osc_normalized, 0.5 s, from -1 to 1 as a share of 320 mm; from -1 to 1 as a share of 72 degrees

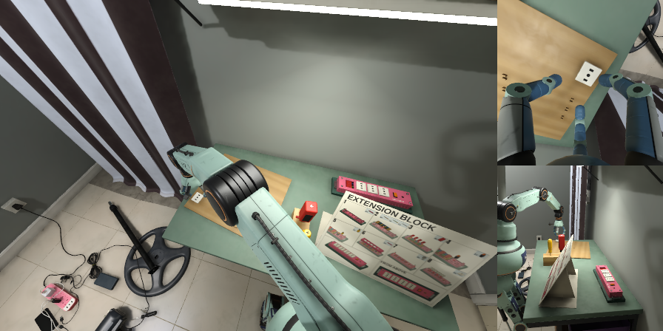R 358 570 84, 0 0 -100, 25 97 0, 64, tips 0 -40 146, 35 20 146, -35 20 147. Base. Camera 40 232 803, 58 17 -79, 29 -96 0

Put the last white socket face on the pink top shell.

[-0.010, 0.034, -0.026, 0.002, 0.003, 0.030, 0.09, 0.000, 0.000, 0.000, 0.000, 0.000, 0.000, 0.000, 0.000, 0.000, 0.000, 0.000, 0.000]
